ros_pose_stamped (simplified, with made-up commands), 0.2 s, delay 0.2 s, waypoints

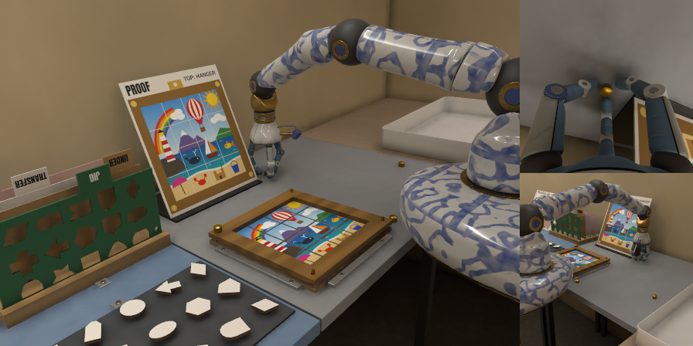R 690 36 834, 0 0 -100, -1 100 0, 32, tips 0 -24 146, 21 12 146, -21 12 146. Base. Camera -232 837 1321, 71 -60 -37, -66 -75 -6
pose: {position: {x: 0.6899, y: 0.0361, z: 0.8344}, orientation: {x: -0.003, y: 1.000, z: 0.000, w: 0.001}}
gripper: {position: 0.0319}
thumb: {thumb_x: 0.0000, thumb_y: -0.0239, thumb_z: 0.1463}
index: {index_x: 0.0211, index_y: 0.0116, index_z: 0.1462}
middle: {middle_x: -0.0206, middle_y: 0.0122, middle_z: 0.1462}
base: {forward: 0.0000, left: 0.0000, turn_left: 0.000}

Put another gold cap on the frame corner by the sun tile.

pose: {position: {x: 0.6901, y: 0.0362, z: 0.8351}, orientation: {x: -0.006, y: 1.000, z: -0.001, w: 0.002}}
gripper: {position: 0.0054}
thumb: {thumb_x: 0.0000, thumb_y: -0.0131, thumb_z: 0.1423}
index: {index_x: 0.0082, index_y: 0.0044, index_z: 0.1411}
middle: {middle_x: -0.0081, middle_y: 0.0049, middle_z: 0.1411}
base: {forward: 0.0003, left: 0.0000, turn_left: 0.000}
